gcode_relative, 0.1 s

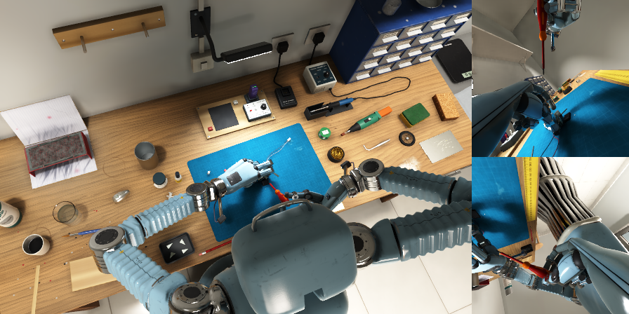R 258 -139 214, 60 79 13, -61 56 -56, 15, tips 17 72 126, 25 103 127, 7 103 127, -10 65 57, -22 62 51. L 401 -139 34, 9 -47 -88, -16 86 -48, 39, tips 16 -61 127, 25 -117 127, 7 -117 127, -9 -63 72, -21 -61 63. Camera 100 156 1187, 32 -19 -93, -34 -94 8

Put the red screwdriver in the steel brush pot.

T1 G91 G1 X0.0 Y0.0 Z0.0 A0.0 B0.0 C0.0 S0.5
T2 G91 G1 X-1.2 Y5.1 Z10.9 A0.5 B0.5 C0.0 S39.2
